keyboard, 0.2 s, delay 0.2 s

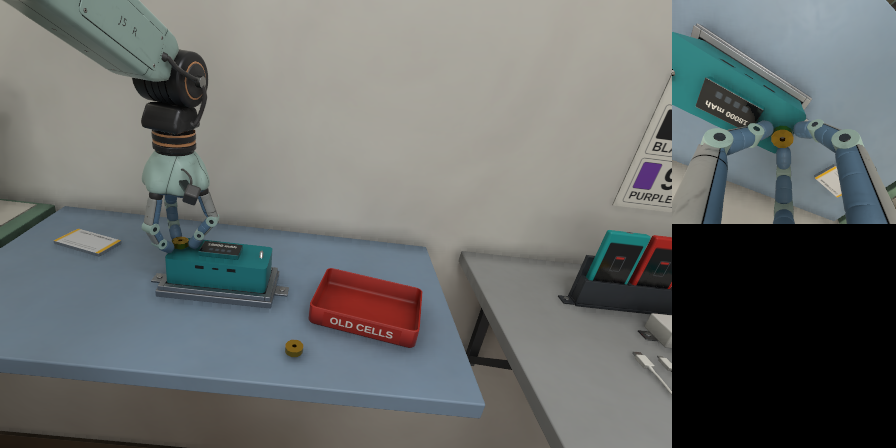R -214 342 587, 0 100 0, -100 0 -3, 28, tips 0 -23 146, 18 11 146, -19 10 146. Camera 1275, 5 44 90, 99 -12 0

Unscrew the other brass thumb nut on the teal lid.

> e26 z3
